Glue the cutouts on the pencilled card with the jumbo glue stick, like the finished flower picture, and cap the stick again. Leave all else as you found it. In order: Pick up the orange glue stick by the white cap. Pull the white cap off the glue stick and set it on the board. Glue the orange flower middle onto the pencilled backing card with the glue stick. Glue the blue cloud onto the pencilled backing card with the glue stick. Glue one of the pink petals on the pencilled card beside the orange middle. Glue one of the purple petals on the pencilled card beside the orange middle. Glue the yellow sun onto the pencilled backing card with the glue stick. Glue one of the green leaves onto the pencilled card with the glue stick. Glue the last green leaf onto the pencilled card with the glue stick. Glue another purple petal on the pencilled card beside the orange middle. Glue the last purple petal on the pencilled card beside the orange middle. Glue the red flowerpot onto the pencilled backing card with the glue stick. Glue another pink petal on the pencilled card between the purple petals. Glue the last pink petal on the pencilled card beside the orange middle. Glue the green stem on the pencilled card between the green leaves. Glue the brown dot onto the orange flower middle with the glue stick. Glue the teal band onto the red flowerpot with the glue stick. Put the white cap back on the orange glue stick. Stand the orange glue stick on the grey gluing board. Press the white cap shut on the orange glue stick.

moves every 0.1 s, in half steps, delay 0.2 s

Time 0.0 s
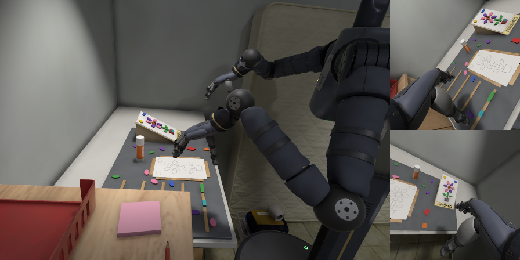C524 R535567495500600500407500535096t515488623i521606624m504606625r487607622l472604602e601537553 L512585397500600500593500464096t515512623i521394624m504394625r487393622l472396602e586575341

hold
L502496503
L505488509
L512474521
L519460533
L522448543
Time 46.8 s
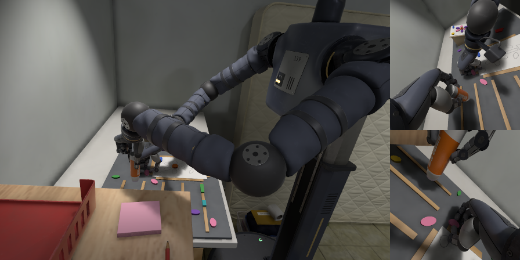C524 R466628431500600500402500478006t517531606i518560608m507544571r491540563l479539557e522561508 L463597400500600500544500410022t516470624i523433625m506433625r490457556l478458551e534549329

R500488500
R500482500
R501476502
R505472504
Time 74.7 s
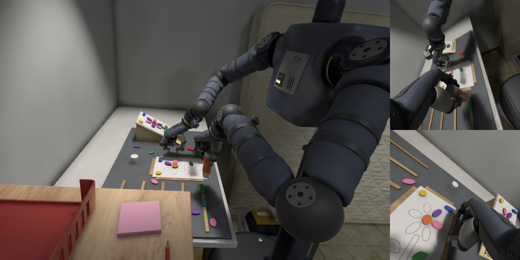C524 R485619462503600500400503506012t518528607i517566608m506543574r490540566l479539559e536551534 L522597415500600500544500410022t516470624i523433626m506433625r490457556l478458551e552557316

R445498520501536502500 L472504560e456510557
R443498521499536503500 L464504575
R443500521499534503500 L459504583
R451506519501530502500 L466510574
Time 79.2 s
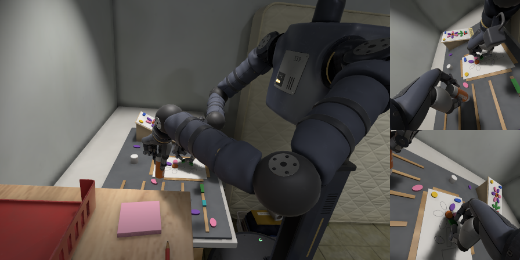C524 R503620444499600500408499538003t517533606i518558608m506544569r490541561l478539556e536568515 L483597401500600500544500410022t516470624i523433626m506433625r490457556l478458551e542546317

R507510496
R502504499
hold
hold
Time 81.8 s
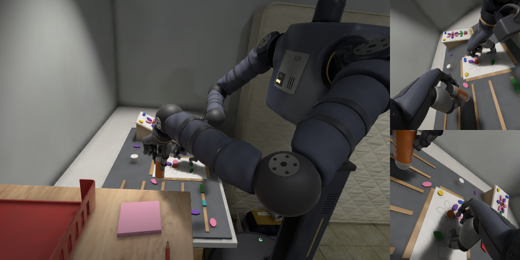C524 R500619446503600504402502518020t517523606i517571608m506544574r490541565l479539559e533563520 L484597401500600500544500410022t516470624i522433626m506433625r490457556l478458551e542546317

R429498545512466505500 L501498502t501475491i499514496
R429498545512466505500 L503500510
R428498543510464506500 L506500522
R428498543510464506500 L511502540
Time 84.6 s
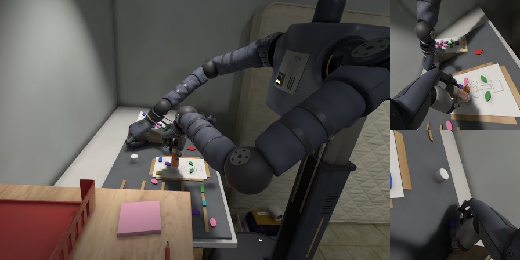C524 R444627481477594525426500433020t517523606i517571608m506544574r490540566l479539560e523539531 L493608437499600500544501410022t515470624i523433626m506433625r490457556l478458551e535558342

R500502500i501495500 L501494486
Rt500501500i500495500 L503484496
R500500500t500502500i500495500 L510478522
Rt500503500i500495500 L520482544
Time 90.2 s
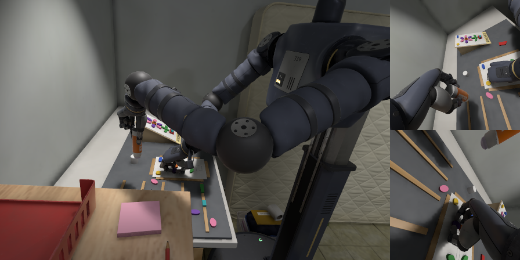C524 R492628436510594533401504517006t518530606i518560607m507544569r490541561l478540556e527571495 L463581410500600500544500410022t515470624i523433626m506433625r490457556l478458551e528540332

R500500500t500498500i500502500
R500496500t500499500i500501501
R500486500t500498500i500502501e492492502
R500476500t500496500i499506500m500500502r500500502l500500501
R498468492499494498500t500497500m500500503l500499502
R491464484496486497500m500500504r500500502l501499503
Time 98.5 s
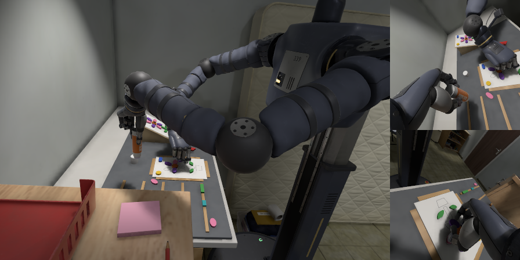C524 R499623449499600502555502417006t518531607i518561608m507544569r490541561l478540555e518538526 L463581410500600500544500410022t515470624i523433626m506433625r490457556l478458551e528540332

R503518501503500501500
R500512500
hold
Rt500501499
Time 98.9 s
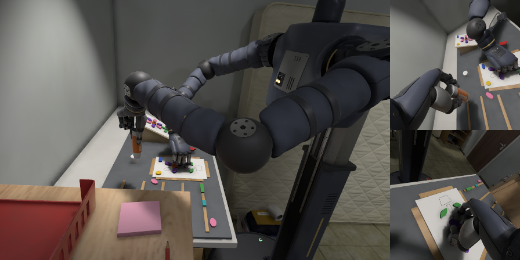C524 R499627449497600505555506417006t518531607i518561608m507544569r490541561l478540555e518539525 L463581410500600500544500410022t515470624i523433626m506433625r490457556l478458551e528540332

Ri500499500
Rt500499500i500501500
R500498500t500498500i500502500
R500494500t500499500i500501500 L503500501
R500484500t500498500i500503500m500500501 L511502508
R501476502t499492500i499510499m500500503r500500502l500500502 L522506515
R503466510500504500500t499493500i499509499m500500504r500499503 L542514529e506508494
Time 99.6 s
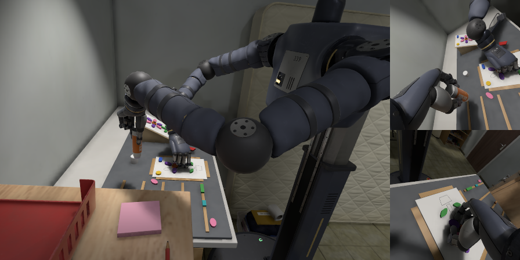C524 R499627449497600505555506417008t518530607i518562609m507544569r490541561l478540555e518539525 L463581410500600500544500410022t515470624i523433626m506433625r490457556l478458551e528540332

R506464522500512500500 L561520544
R509476541497522499500m500500502r500500502l500500502 L576524554
R512490558497530499500r500500502 L583526559
R514496566497534499500 L587526561
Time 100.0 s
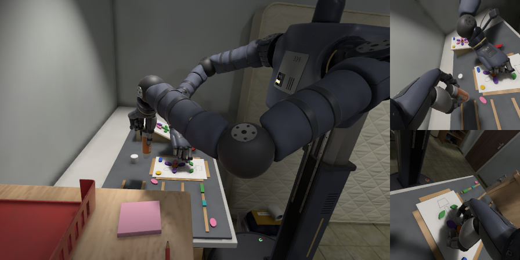C524 R500621451497600505551506414020t517523607i517571608m507543573r490541564l478540557e520536529 L472584416500600500544500410022t515470624i523433626m506433625r490457556l478458551e529542332

R515498567497536499500l501499501e556470555 L587528561
R514498566497536499500e556468551 L585528558
R516498565497536499500e558470546 L583528559
R514498566497536499500e558468541 L583528559
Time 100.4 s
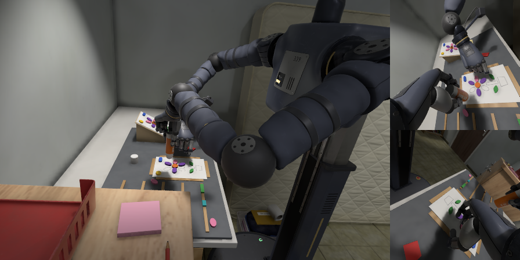C524 R503619466498600503525503403020t517522607i517571608m507543574r490540566l479540559e534529544 L493591431499600500544500410022t515470624i523433626m506433625r490457556l478458551e532551336

R514498566497534499500 L583526559
R513506559497530499500 L575528552
R509512548497526499500 L560530542
R504520528497516499500 L534532524
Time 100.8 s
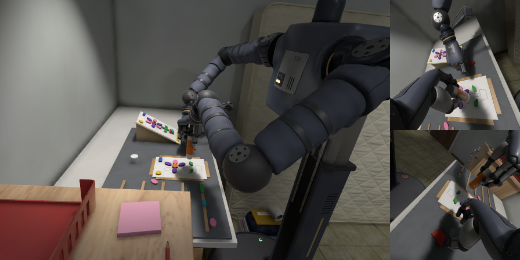C524 R506618479499600501501501400020t517522607i517571608m507543574r490540566l479539559e544523551 L509596442499600500544500410022t515470624i523433626m506433625r490457556l478458551e535558342

R502524508 L511528508
R501516497 L502516499
R499506498
hold
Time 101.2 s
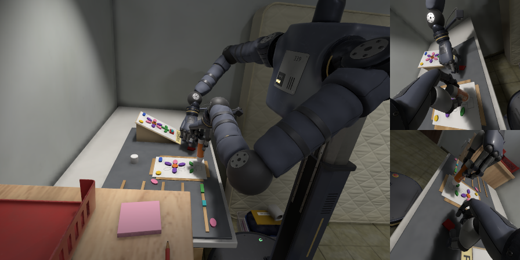C524 R507623486500600499488499401020t517522607i517571608m507543574r490540566l479539559e548523553 L518603448500600500544500410022t515470624i523433626m506433625r490457556l478458551e538563347

L500500500
hold
hold
hold
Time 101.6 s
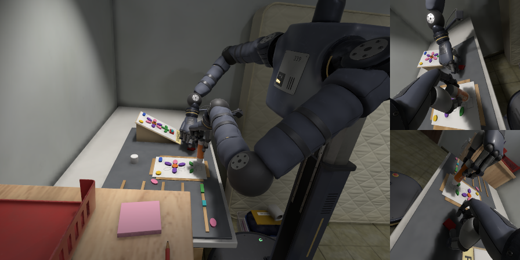C524 R507623486500600499489499401020t517522607i517571608m507543574r490540566l479539559e548523553 L518604448500600500544500410022t515470624i523433626m506433625r490457556l478458551e538563347

L501506497
L501514497
L501518497
L498516497t504474490m500513494
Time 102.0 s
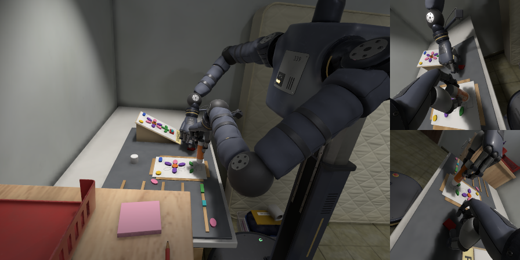C524 R507623486500600499489499401020t517522607i517571608m507543574r490540566l479539559e548523553 L518605448500600500544500410022t515470624i523433626m506433625r490457556l478458551e538564347

R503506501 L499514498
R503514501 L502512499
R503520501 L502506495
R503522501 L501502490
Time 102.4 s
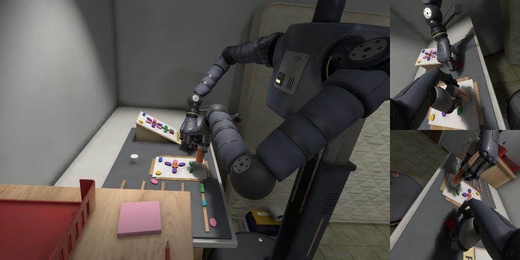C524 R508624486500600499489499401020t517522607i517571608m507543574r490540566l479539559e548523553 L517608448500600500544500410022t517470624i523433626m506434624r490457556l478458551e540565346

R500518500 L501502486
R500512500t500505500i500496500 L501502481
R500506500t501505500i501495500 L501502481
R500504500 L502500483t501473490
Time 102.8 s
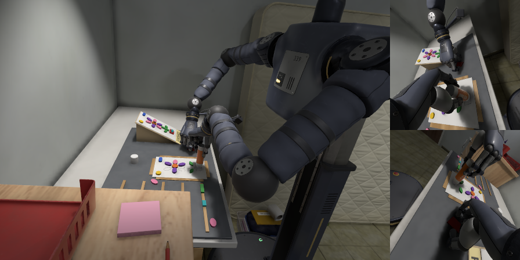C524 R508629486500600499489499401019t517523607i517571608m507543574r490540566l479539559e547526552 L518608445499600500544501410022t517470624i523433626m506434624r490457556l478458551e541565344

Ri501495500 L501488490
Ri500495500 L494476497e486484496
Rt500502500i500495500 L469476497e477476499
Rt500499499i500499499 L442484496
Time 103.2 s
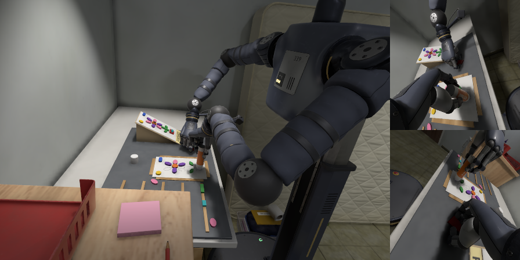C524 R508629486500600499489499401012t517527607i518565608m507543574r490540566l479539559e546526551 L518607443500600500544500410022t517470624i523433626m506434624r490457556l478458551e541564341

R500500500t500501499m500500498r500500498l500500498 L423494493
Rt500502499i500498499m500500497r500500497 L414500491
Rt500503499l500500497 L412500490t500473490m500512496
Rm500500497r499500497l500501498 L415500493
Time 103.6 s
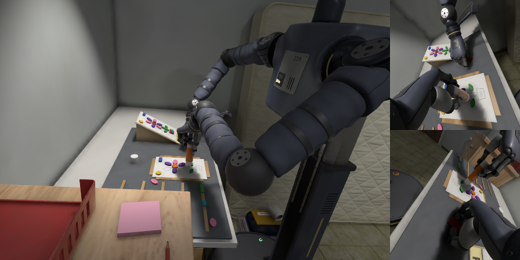C524 R508629486500600499489499401012t517527606i518564607m507544572r490540564l479539558e546526551 L502604441500600500544500410022t517470624i523433626m506434624r490457556l478458551e534558342

L437510494
L461518497
R500496500r500501499 L483518498
R500492500 L495514498
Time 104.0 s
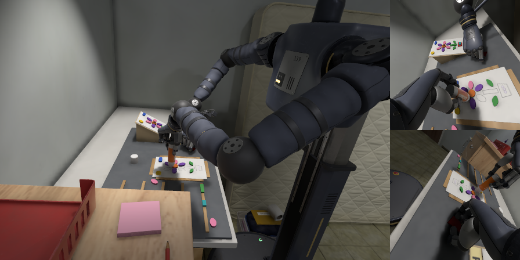C524 R508629486500600499489499401011t517528606i518564608m507544569r490540562l478540556e546526551 L488606440500600500544500410022t516470624i523433626m506433625r490457556l478458551e531555345

R502488499 L498508497
R502484499 L494502494
R500480500 L491502492
R499478498 L488500491
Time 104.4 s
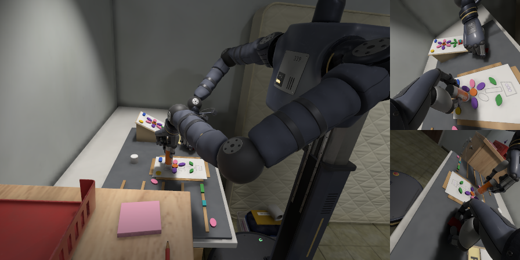C524 R508627486500600499489499401010t517528606i518564608m507544569r490541561l478540556e547525552 L486608440500600500544500410022t516470624i523433626m506433625r490457556l478458551e531555346

R502480495502496499500 L492492493
R503484489500488500500 L501482497
R503488485500482500500 L520478503
R504490482500478500500 L539480508
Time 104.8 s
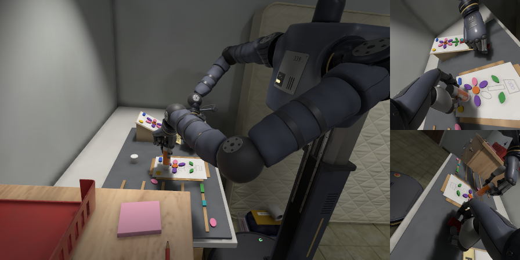C524 R508623485500600500491500400010t517528606i518564608m507543569r490541561l478540556e548523553 L485607438500600500544500410022t515470624i523433626m507433625r490457556l478458551e531555346

R504492479500474500500 L557490512e508506489
R506496478500472500500 L563502510
R506500478500472500500 L547512506
R506500478500472500500 L524520502
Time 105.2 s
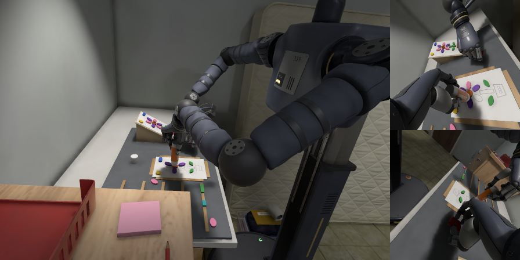C524 R509621480500600500512500401010t517528606i518564608m507543569r490541561l478540556e545525551 L496604440499600500544500410022t515470624i523433626m507433625r490457556l478458551e533556343

R506500478500472500500e472508483 L508520502
R505500476500472500500 L503514501
R505498476500472500500 L503506498
R506498478500472500500 L507502496
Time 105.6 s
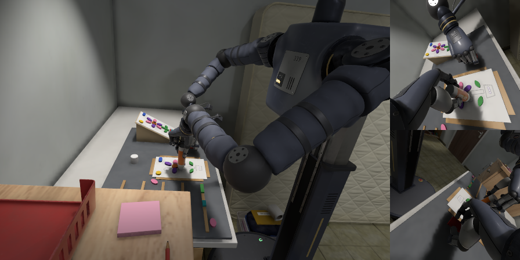C524 R510621476500600500531500405010t517528606i518564608m507543569r490541561l478540556e541527549 L499608441500600500544500410022t515470624i523433626m507433625r490457556l478458551e535558343

R506498478500472500500 L512502493
R506500478502472499500 L514500492
R505500476502472499500 L509490495
R505498476500472500500 L501476497
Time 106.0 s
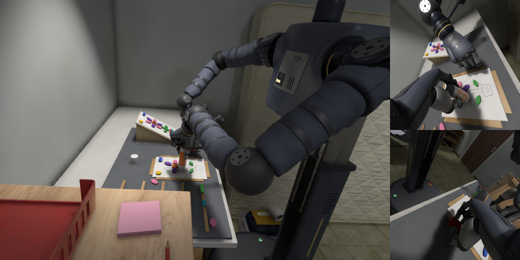C524 R512621471500600500553500415010t517528606i518564608m507543569r490541561l478540556e534530543 L501608439499600500544500410022t515470624i523433626m507433625r490457556l478458551e536559341

R506498478500472500500 L490460487
R506500478500472500500 L480452472
R505500476500474500500 L462456448
R505498476500474500500 L445462427
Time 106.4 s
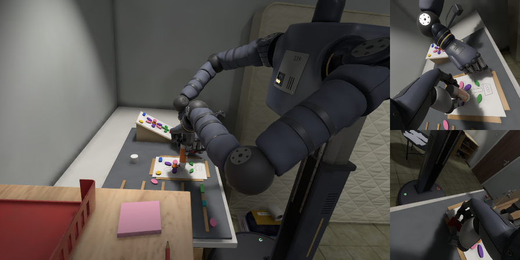C524 R513621466500600500568500427010t517528606i518564608m507543569r490541561l478540556e530532540 L500602437499600500544500410022t515470624i523433626m507433625r490457556l478458551e535557340

R506498478500472500500e471504473 L440466417
R508500477500472500500 L439466415
R505498476500472500500i501497499 L439466415
R506498478500472500500 L438466418
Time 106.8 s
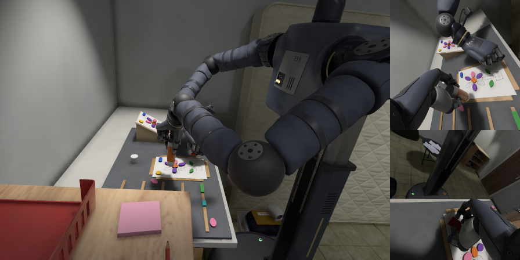C524 R514620461500600500582500443010t517528606i518564608m507543569r490541561l478540556e524534534 L488594421500600500544500410022t515470624i523433626m507433625r490457556l478458551e534549330

R506498478500472500500 L438466418
R506500478500472500500 L440466417
R505500476501472502500 L444468421
R505500476501472502500 L450472432e498472485
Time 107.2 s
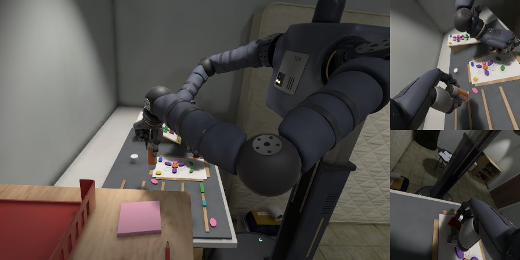C524 R515620456500600500593500464010t517528606i518563608m507543569r490541561l478540556e517537526 L473585401500600500544500410022t515470624i523433626m507433625r490457556l478458551e536540320

R506498478500472500500 L466480452
R507498480500472500500 L479486471
R505500481500472500500 L490494487
R505500481500474500500
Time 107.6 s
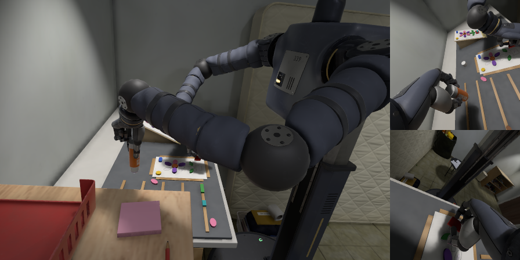C524 R516620451500600500598500483010t517528606i518563608m507543569r490541561l478540556e514538520 L465581390500600500544500410022t515470624i523433626m507433625r490457556l478458551e535536318

R505502484500476500500 L500500500t503474490i498513496m500513494
R504504486500478500500
R505508488500486500500
R503510489
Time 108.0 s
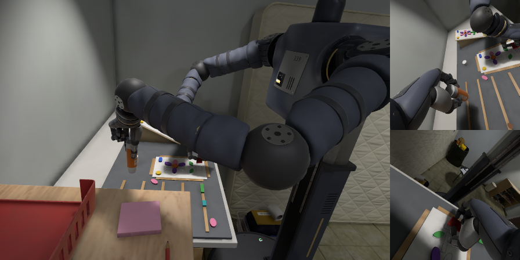C524 R517620447500600500600500504010t517528606i518563608m507543569r490541561l478540556e509540511 L464581389500600500544500410022t516470624i523433626m507433625r490457556l478458551e535536318

hold
R502502499500500500500
Re496494497
hold
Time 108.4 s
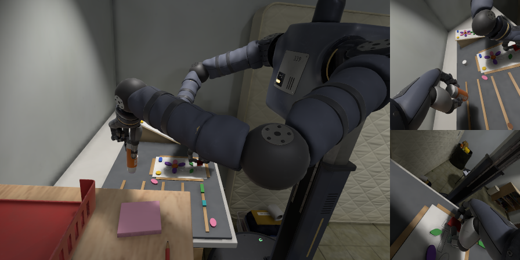C524 R518622446500600500600500507010t517528606i518563608m507543569r490541561l478540556e509541509 L464581389500600500544500410022t516470624i523433626m507433625r490457556l478458551e535536318

hold
hold
R499508503501496502500
R500516504499494503500
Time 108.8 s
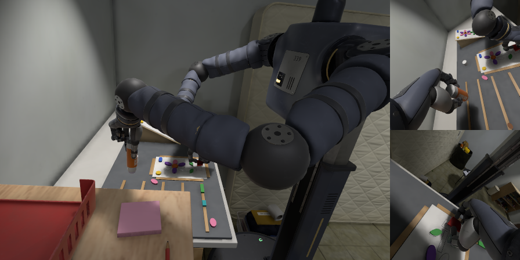C524 R518622446500600500600500507010t517528606i518563608m507543569r490541561l478540556e508540509 L464581389500600500544500410022t516470624i523433626m507433625r490457556l478458551e535536318

R502522503499494503500
R502526503
R501520502
R500512500
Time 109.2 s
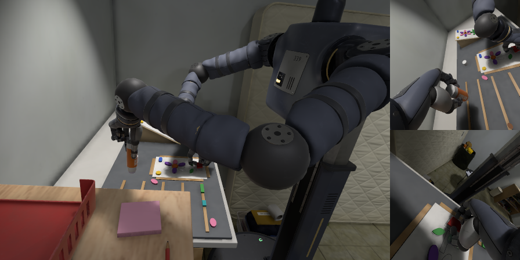C524 R518627447498600500599502510010t517528606i518563608m507543569r490541561l478540556e509542508 L464581389500600500544500410022t516470624i523433626m507433625r490457556l478458551e535536318

hold
R500502500t500500501
Rt500500501i500499499
R500500500t500499500i500501500
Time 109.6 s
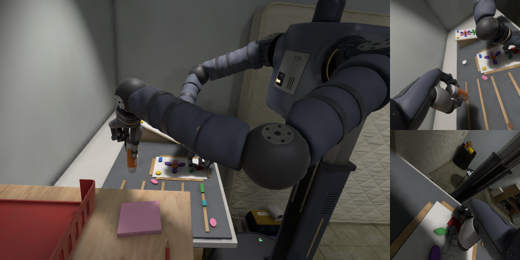C524 R518628447498600500599502511010t518528606i518564608m507543569r490541561l478540556e509543507 L464581389500600500544500410022t516470624i523433626m507433625r490457556l478458551e535536318

R500498500t500498500i500502500
R500494500t500499499i500501500
R500484500t500498500i500501500
R501474497t500499500i500502500m500500502r500500502l500500501
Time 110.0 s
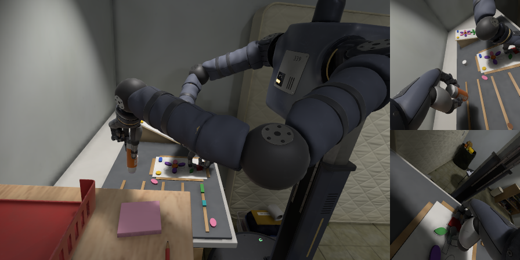C524 R518628446498600500599502510012t517527606i518565608m507544569r490541561l478540556e509543507 L464581389500600500544500410022t516470624i523433626m507433625r490457556l478458551e535536318

R504466482i499502500m500500504r500499503l500499502
R507464459500502500500i499502500l501499503
R510476428500506500500m500500503r500500502e480502449
R514490403500508500500r500500502e479512422
